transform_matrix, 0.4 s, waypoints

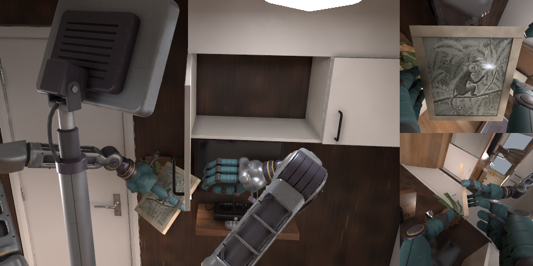R 704 -263 1413, 25 89 -39, -43 46 77, 64, tips 0 -48 232, 37 45 234, 0 45 234, -37 45 234. L 773 -48 1307, 46 -53 -71, -73 -68 3, 202, tips 0 134 222, 37 -131 225, 0 -131 225, -37 -131 225. Camera -634 -286 2128, 94 6 -34, 7 -100 1
right matrix: -0.865 -0.435 0.250 0.704 0.023 0.465 0.885 -0.263 -0.501 0.771 -0.392 1.413; gripper: 0.064; thumb: 0.000 -0.048 0.232; index: 0.037 0.045 0.234; middle: 0.000 0.045 0.234; ring: -0.037 0.045 0.234
left matrix: 0.496 -0.735 0.463 0.773 -0.509 -0.678 -0.531 -0.048 0.703 0.028 -0.710 1.307; gripper: 0.202; thumb: 0.000 0.134 0.222; index: 0.037 -0.131 0.225; middle: 0.000 -0.131 0.225; ring: -0.037 -0.131 0.225

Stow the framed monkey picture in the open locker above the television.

right matrix: -0.865 -0.435 0.248 0.703 0.022 0.463 0.886 -0.263 -0.501 0.773 -0.391 1.413
left matrix: 0.468 -0.782 0.411 0.770 -0.532 -0.621 -0.576 -0.068 0.706 0.051 -0.707 1.295; thumb: 0.000 0.116 0.231; index: 0.037 -0.121 0.229; middle: 0.000 -0.121 0.229; ring: -0.037 -0.121 0.229
